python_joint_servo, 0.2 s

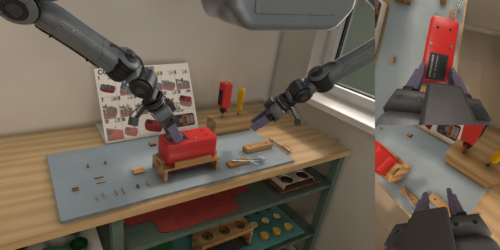R joints -20 63 -41 110 -7 -10 30, 271 -245 126, 41 49 -76, 77 -63 1, 46. L joints 56 55 -119 120 -18 -23 40, 228 122 164, 2 -50 -87, -100 -5 0, 60. Torso joints 779. Base. Camera -599 491 642, 80 -41 -44, -42 -91 7
right.servo_j([-0.350, 1.105, -0.721, 1.924, -0.128, -0.166, 0.516])
right.gripper.move(0.046)
left.servo_j([0.972, 0.959, -2.071, 2.102, -0.309, -0.394, 0.697])
left.gripper.move(0.060)
torso.move(0.779)
base.move(0.000, 0.000, 0.000)

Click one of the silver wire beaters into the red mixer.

right.servo_j([-0.190, 1.150, -0.769, 1.856, -0.418, -0.095, 0.391])
left.servo_j([0.967, 0.954, -2.071, 2.097, -0.303, -0.394, 0.694])
